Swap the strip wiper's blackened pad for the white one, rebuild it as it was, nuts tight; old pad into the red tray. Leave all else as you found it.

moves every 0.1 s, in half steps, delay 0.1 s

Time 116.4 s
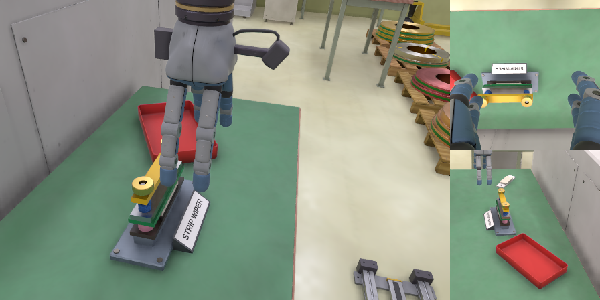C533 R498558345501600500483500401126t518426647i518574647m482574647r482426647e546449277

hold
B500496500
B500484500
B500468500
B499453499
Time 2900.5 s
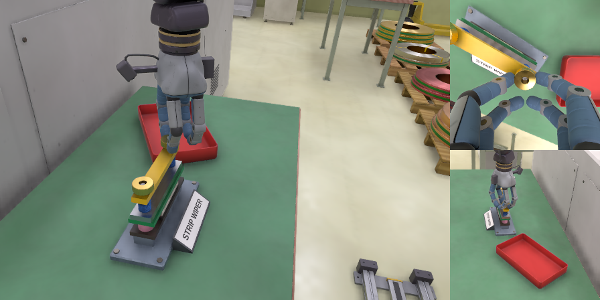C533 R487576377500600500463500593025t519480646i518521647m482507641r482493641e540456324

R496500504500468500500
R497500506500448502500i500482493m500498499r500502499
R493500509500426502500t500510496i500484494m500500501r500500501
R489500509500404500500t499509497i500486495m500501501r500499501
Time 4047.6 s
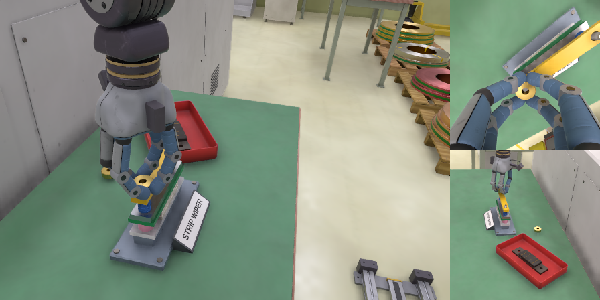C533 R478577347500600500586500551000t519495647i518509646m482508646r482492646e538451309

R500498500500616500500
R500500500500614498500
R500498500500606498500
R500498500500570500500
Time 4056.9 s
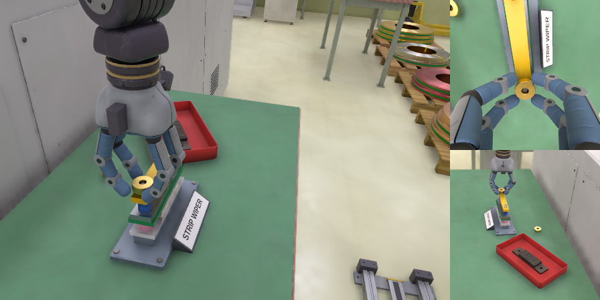C533 R478577347500600500598500482021t519481647i518518647m482519647r482482647e538451309

R500500500500398502500m500499500
R500500500500388500500t500501500
R500500500500386500500
R500500500500386500500
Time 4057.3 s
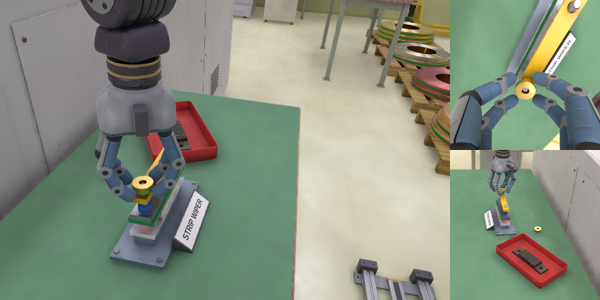C533 R478577347500600500587500550021t519482647i518519646m482518647r482482647e538452310

R502500500502386502500
R500500500502386502500
R500500500500386500500
R498500502500386500500
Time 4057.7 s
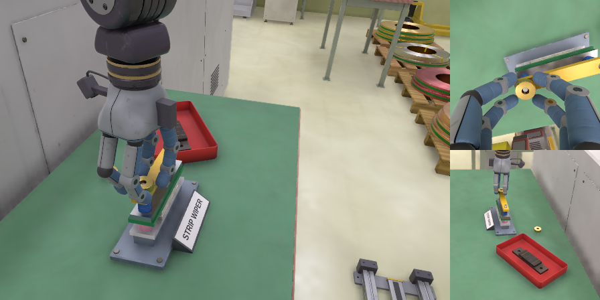C533 R478577347500600500524500597021t519482647i518519646m482518647r482482647e538451309

R500500500500386500500
R502500500500386500500
R500500500500386500500
R500500500500386502500
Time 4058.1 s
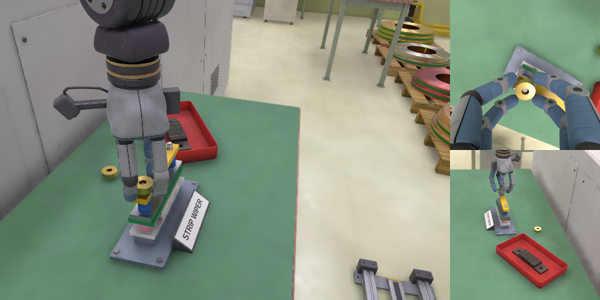C533 R478577347500600500448500585020t519482647i518519646m482518647r482482647e538452310

R500500500500386502500
R500500500502386500500
R500500500502386500500
R500500500500384500500
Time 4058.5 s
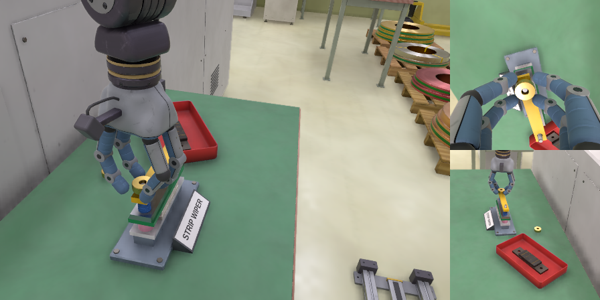C533 R478577347500600500402500522020t519482647i518519646m482518647r482482647e538451309

R500500500500386500500
R500500500500386500500
R500500500500386502500
R500500500500386502500
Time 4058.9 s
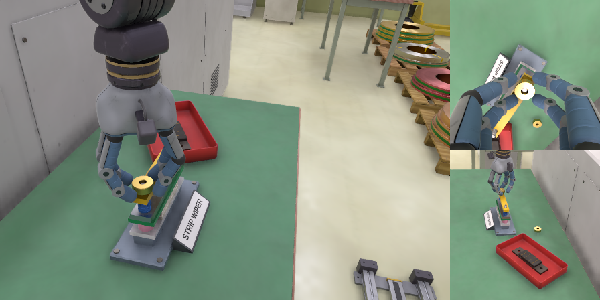C533 R478577347500600500411500454020t519482647i518519646m482518647r482482647e538451309

R500500500502386500500
R500500500502386500500
R500500500500386500500
R500500500500386500500
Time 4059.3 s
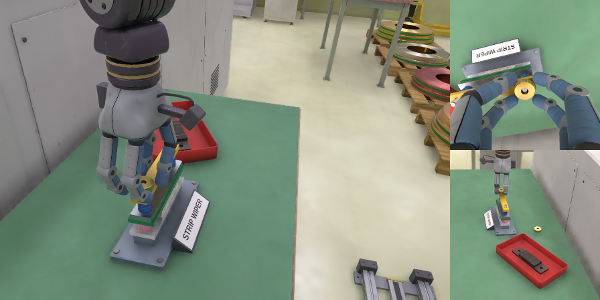C533 R478577347500600500481500402020t519482647i518519646m482518647r482482647e538451309

R500500500500384500500
R500500500500384502500
R500500500500394502500
R500500500502432502500
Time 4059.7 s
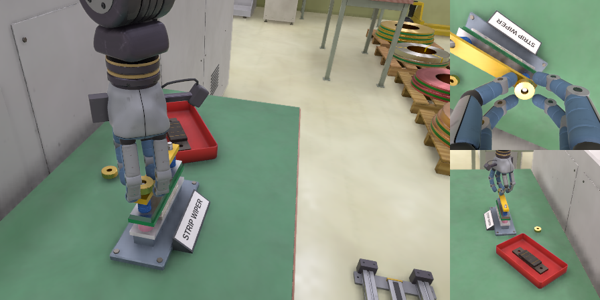C533 R478577347500600500558500418020t519482647i518519646m482518647r482482647e538451310

R500500500502472500500
R500500500500494500500
hold
hold
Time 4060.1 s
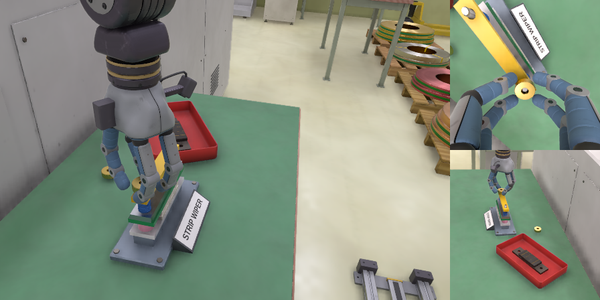C533 R478577347500600500574500432020t519482647i518519646m482518647r482482647e538451309

Rt500502500i500499500m500498500r500502500
Rt500505500i500495500m500495500r500505500
hold
Rt500505500i500495500m500495500r500505500
Rt500505500i500495500m500495500r500505500
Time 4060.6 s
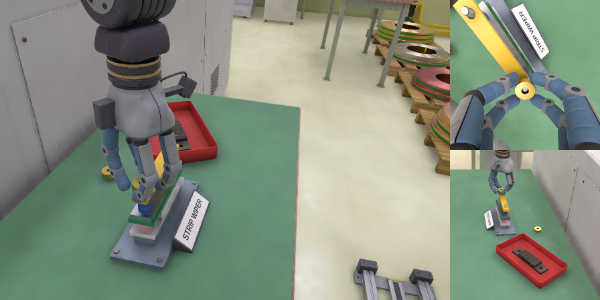C533 R478577347500600500574500432013t519486647i518516647m482515647r482485647e538451309

Rt500505500i500495500m500495500r500505500
Rt500499500i500495500m500495500r500505500
Rt500502499i500498499m500498499r500502499
Rt500507497i500492496m500492496r500508496
Rt500512495i500486493m500487493r500514493
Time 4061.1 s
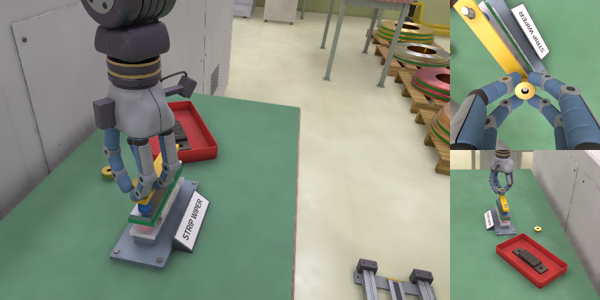C533 R478577347500600500574500432008t519488647i518512647m482511647r482489647e538451309

R500500500500504500500m500486494
R500498500500520500500
R500498500500542500500
R500498500500572500500t499507497
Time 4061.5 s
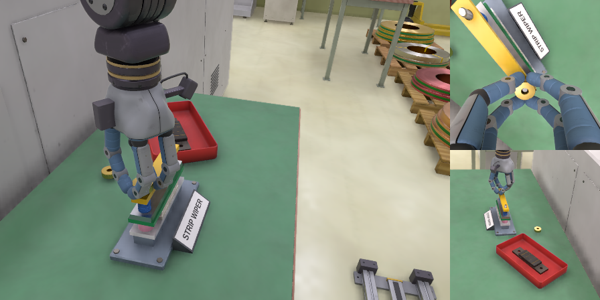C533 R478577347500600500567500426001t520493645i518510646m482507645r482492645e538451309

R500498500500598498500
R500498500500614498500
R500498500498618500500t499509496i500486494m500488494r500514494
R500498500498618500500t499510495i500484492m500486493r500515492
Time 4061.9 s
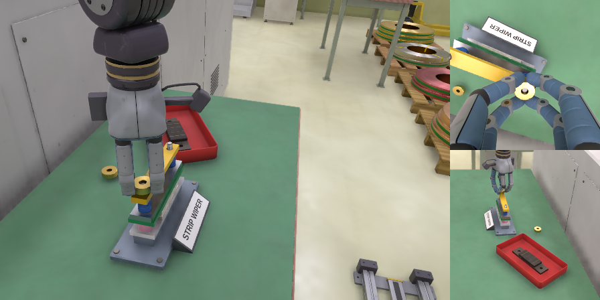C533 R478577347500600500505500400001t519493645i518509646m482506645r482492645e538452309

R500498500500618500500t499511494i500482491m500485492r500517491
R500498500500618498500
R502498500500618500500i500483492
R502498500498616500500t499510495
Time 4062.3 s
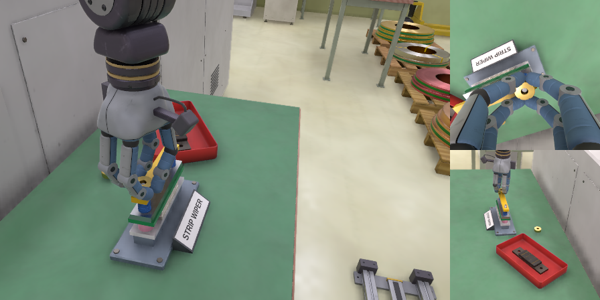C533 R478577347500600500430500429000t520494645i518509645m482506645r482493645e538452310

R502496500498616500500
R500496500498618498500
R500498500500618498500
R500498498500618500500
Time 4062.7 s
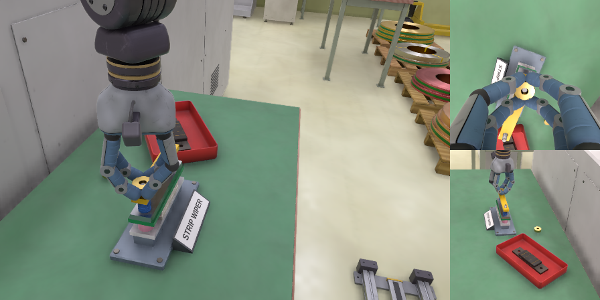C533 R478577348500600500400500502000t520494645i518509645m482506645r482493645e538452310

R502496498500618500500
R500496498498618500500
R500496498498616500500
R500496498500618500500
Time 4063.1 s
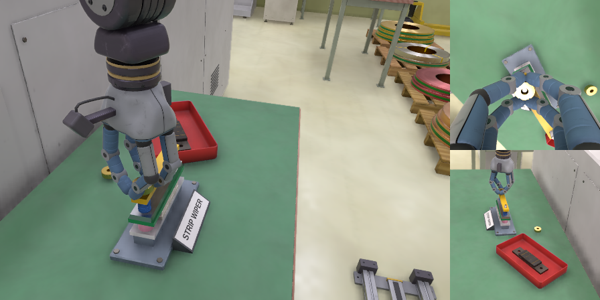C533 R478577348500600500434500575000t520494645i518509645m482506645r482493645e538452310

R500496498500618500500
R500496498498618500500
R498496498498618500500
R498496498500618500500
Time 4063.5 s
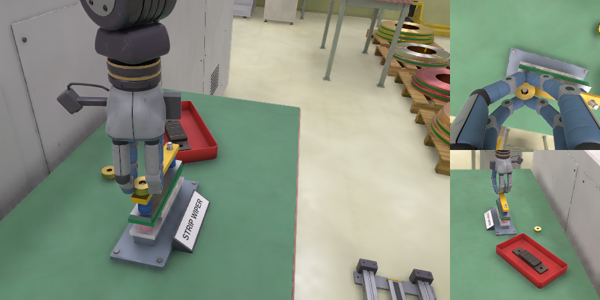C533 R478577348500600500510500600000t520494645i518509646m482506645r482493645e538452310

R498496500500616500500
R498496500500616500500
R498496500498614500500
R498496500500596500500
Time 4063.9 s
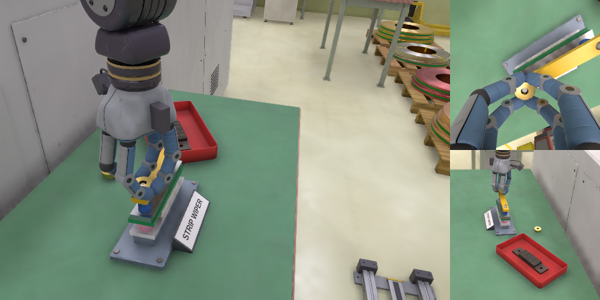C533 R478577347500600500579500561000t520494645i518509646m482506645r482493645e538452310

R498496500500574500500
R498496500500556500500
R498496500500542500500
R498496500500524500500
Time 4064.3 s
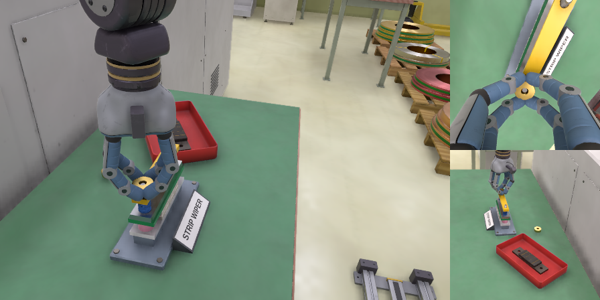C533 R478577347500600500599500516000t520494645i518509645m482506645r482493645e538452310

R498496500500510500500
hold
hold
Rr500515493
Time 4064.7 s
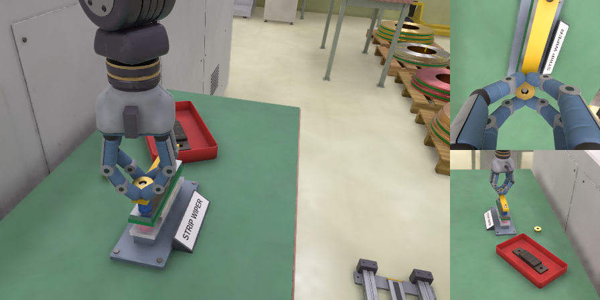C533 R478577347501600500600499508000t520494645i518509645m482506645r482494645e538452310

Rt499503498i500491495m500493496r500508496
Rt499491500i500505499m500507500r500493500
Rt499483502i500515501m500517502r500483502
Rt499482502i500517502m500519502r500481502
Rt499487501i500515501m500518501r500484501
Rt500495500i500507500m500508500r500493500
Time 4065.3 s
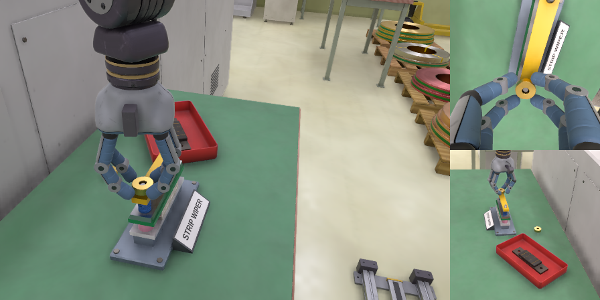C533 R478577347500600500600500509029t519477647i518522647m482522646r482478647e538451309

Ri500501500m500502500
Rt500501500m500498500r500501500
hold
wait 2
R500480502500496500500t500498500i500502500m500502500r500498500
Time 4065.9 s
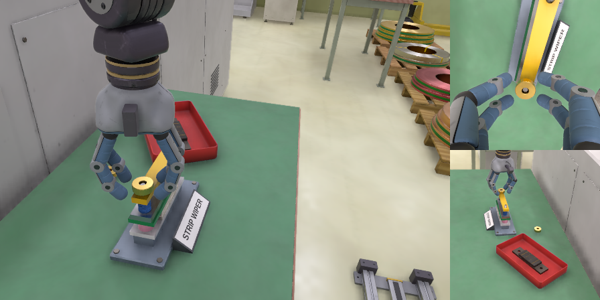C533 R478577347500600500600500509034t518475646i518525647m482525646r482475646e538452309

R497462506500488500500t500497500i500503500m500503500r500497500
R487458524500458502500
R477472541500428500500
R470484554500406500500
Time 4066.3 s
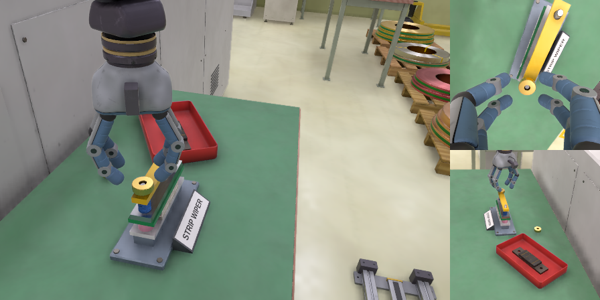C533 R476570352500600500594500535040t518472646i518528647m482528646r482472646e539451310

R467494558500396500500
R467500560500392502500
R467502560502390502500
R467500560502390502500
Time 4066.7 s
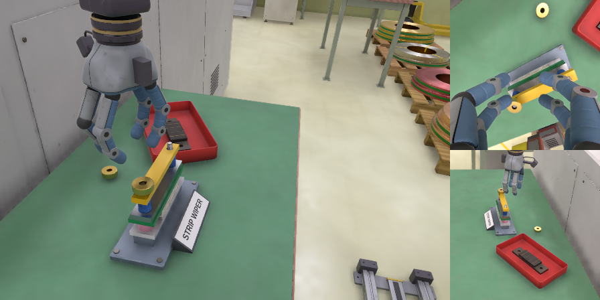C533 R470569362500600499554500584040t518472646i518528647m482528646r482472646e535455315

R467500560502392500500
R467500560500392500500
R467502558500392502500
R467500558500392502500
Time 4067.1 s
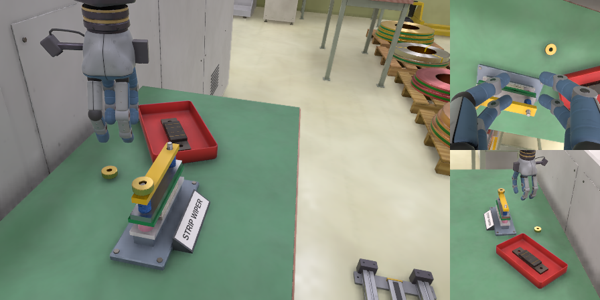C533 R463569374501600500481501598040t518472646i518528647m482528646r482472646e529461322

R467500560502392502500
R467506558502390502500
R468518558502394502500
R472550550502410500500
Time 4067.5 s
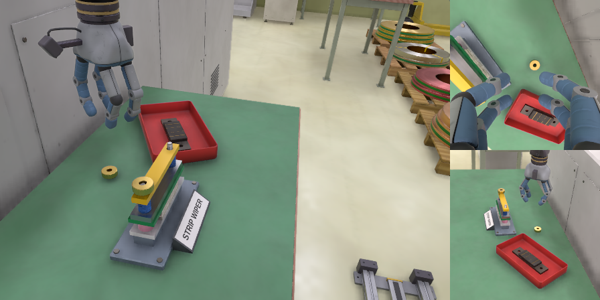C533 R455571388500600500414500550040t518472646i518528647m482528646r482472646e522470332

R478582539502430500500
R486602522500458500500
R493604511500482502500
R498586502
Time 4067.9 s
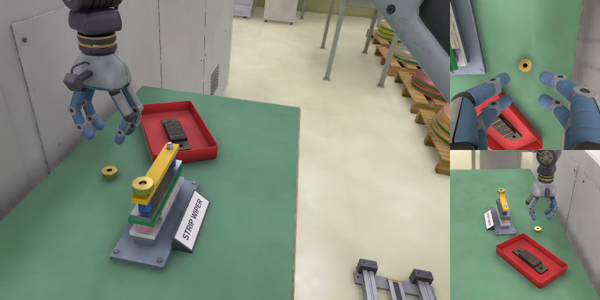C533 R452586393500600500402501519040t518472646i518528647m482528646r482472646e516479338

R500562500
R500530500
R500512500
hold
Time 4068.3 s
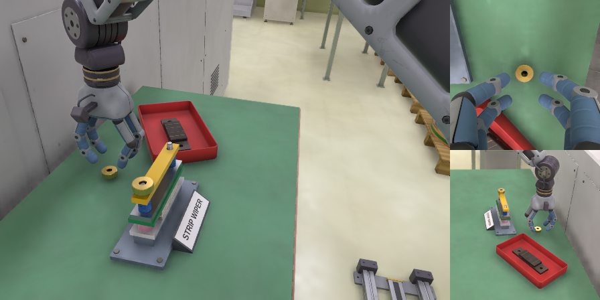C533 R452597393500600500402500519040t518472646i518528647m482528646r482472646e513485341

hold
R500512500
R500524502
R500534502
R500530502
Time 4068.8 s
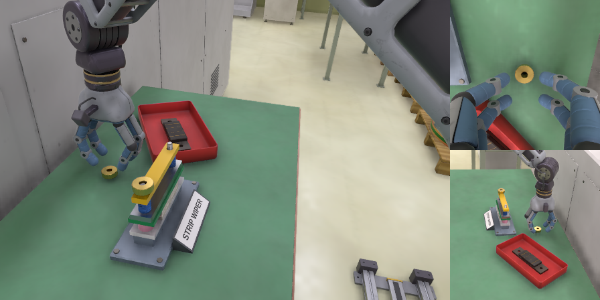C533 R452601394500600500402500519040t518472646i518528647m482528646r482472646e512487342

R500520500
hold
hold
Rt500501500i500498500m500499500r500502500
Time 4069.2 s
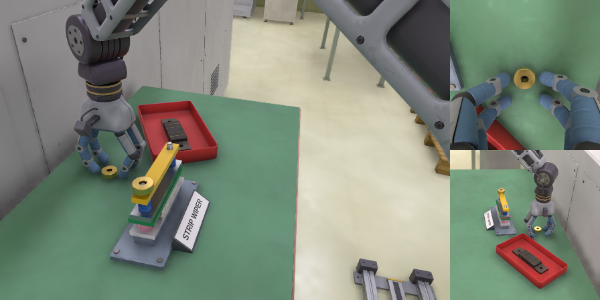C533 R452604394500600500402500519040t518472646i518528647m482528646r482472646e511488342

Rt500505500i500495500m500495500r500505500
Rt500508500m500492500
Rt500505500i500495500m500496500r500505500
Rt500505500i500495500m500496500r500505500
Rt500504500i500495500m500496500r500505500
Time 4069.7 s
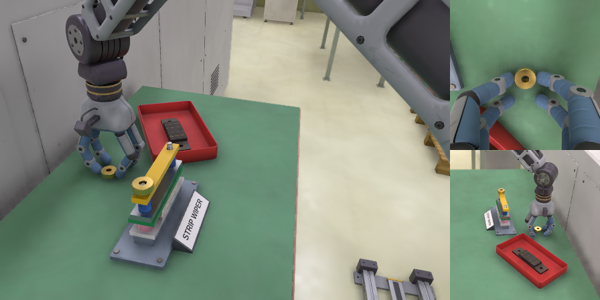C533 R452604394500600500402500519029t518478647i518523647m482522646r482477646e511488342

Rt500502500i500497499m500498500r500502500
Rt500506498i500490497m500492498r500507498
Rt500510496i500484494m500487495r500512495
Rt500511496i500483494m500486495r500514495
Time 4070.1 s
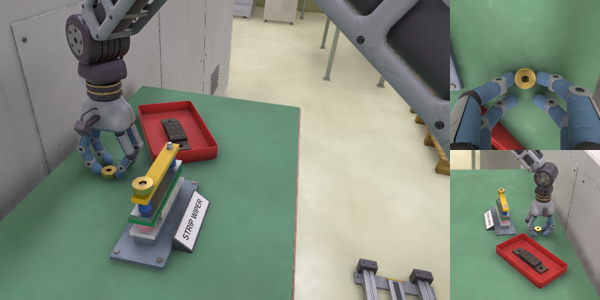C533 R452604394500600500402500519025t518480647i518521647m482515645r482485645e511488342

Rt500513496i500481494m500489496r500512496
Rr500506498
Ri500482494m500497499
Rt500511496i500484494m500500501r500500501
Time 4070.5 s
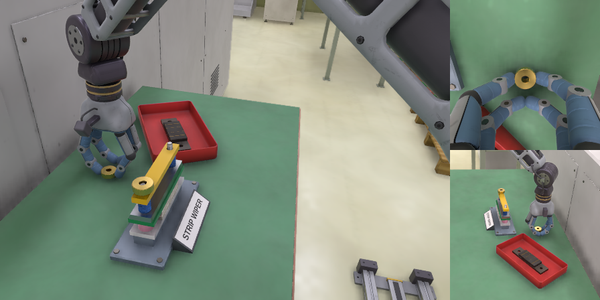C533 R452604394500600500402500519024t518481647i518521647m482507642r482493642e511488342

Rt500508497i500487496m500503501r500497501
R500496500t500506498i500491497m500506502r500494502
R500480500t500505498i500492498m500506502r500493502
R500458500i500493498m500505502
R500426500t500508498i500489497m500500501r500500501
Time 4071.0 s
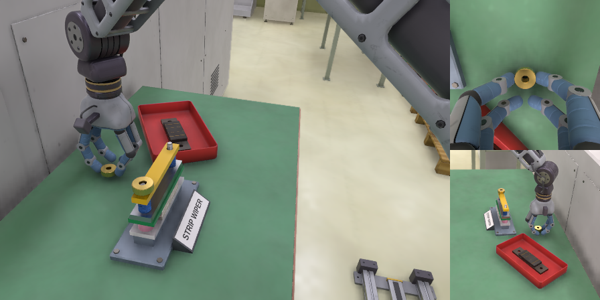C533 R452600394500600500402500519026t518480647i518522647m482513644r482487644e512486342

R500400500500498500500t500511496i500484495m500494498r500506498
R502384498500496500500t500512496i500482494m500491497r500509497
R505388495500488498500t500511496i500484494m500494497r500506497
R518410486500458498500t500509497i500487496m500501500r500499500
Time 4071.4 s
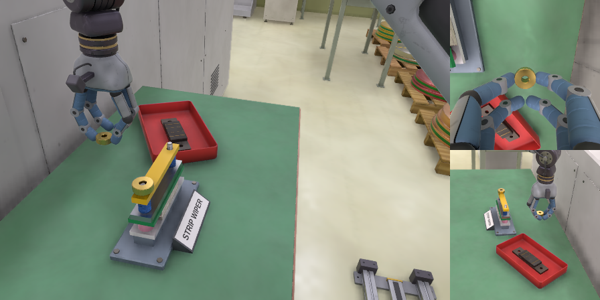C533 R453579393500600500401500515024t518480647i518521647m482507642r482493643e518477337

R530436478500426500500t500507498i500490497m500505502r500495502
R539466471500406500500t500506498i500492497m500506502r500494502
R541488469500398500500i500492498m500505502r500495502
R543500469500394500500t500505498
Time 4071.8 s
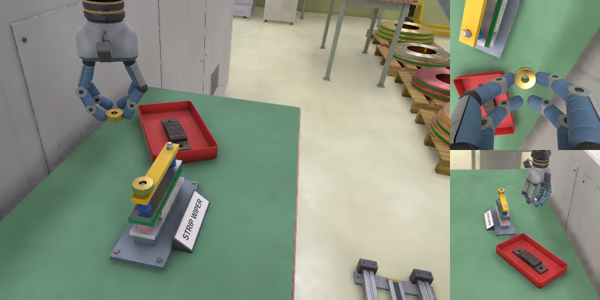C533 R458570389500600500406500466025t518480647i518521647m482511644r482488644e523470333

R545500469500394500500t500507498i500490497m500499500r500501500
R545500469500394500500t500508497i500488496m500497499r500503499
R543500469502394500500t500509497i500487496m500496498r500504498
R543500469502394500500
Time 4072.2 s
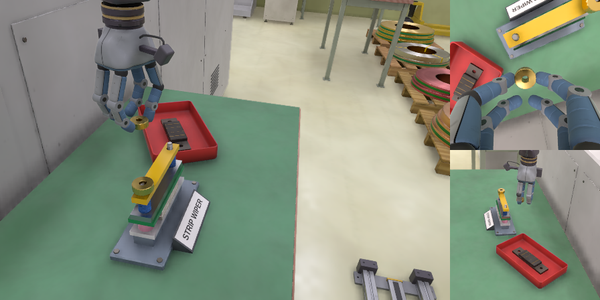C533 R468570382500600500463500407025t518480647i518521647m482511644r482489644e531462327

R543500469500394500500t500508497i500488496m500499499r500501499
R541500471500396500500m500501500
R539504471500404500500
R530512478500426500500t500509497i500486496m500499500r500501500
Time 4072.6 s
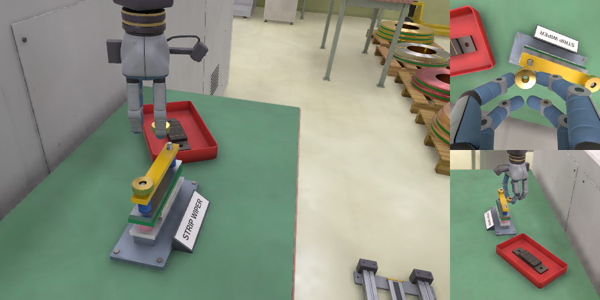C533 R477570376500600500533500406025t518480647i518521647m482510643r482490643e536457322

R518518486500454498500t500510496i500485495m500497499r500502499
R507516495500478498500t500511496i500484495m500496499r500503499
R502506498i500485495m500498499
Rt500510497r500501500
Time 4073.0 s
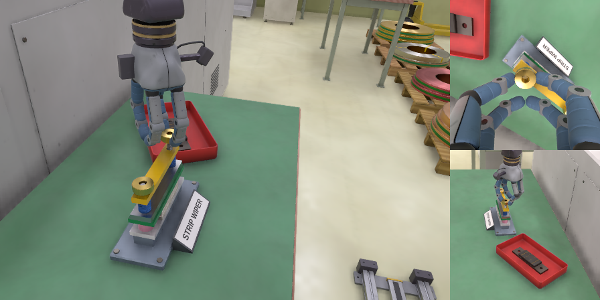C533 R479573374500600500553500415024t518481646i518521647m482507642r482492642e537456322

Rt500509498i500486496m500501501r500499501
Rt500508497i500487496m500502501r500498501
R500504500t500508497i500488496m500503501r500497501
R500510500t500506498i500491498m500504502r500496502
